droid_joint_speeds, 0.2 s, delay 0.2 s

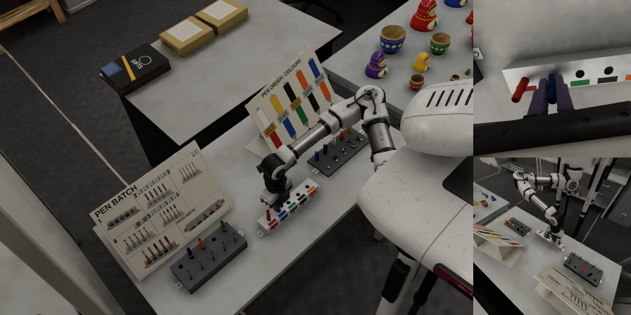R joints 47 96 -100 130 -91 79 -103, 593 103 78, 0 0 -100, 8 -100 0, 13. Torso joints 659. Base. Camera -41 640 1362, 54 -35 -77, -66 -74 -13

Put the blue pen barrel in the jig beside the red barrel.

[0.00, 0.00, -0.01, 0.00, -0.01, 0.00, 0.00, 0.73, 0.000, 0.000, 0.000, 0.00]
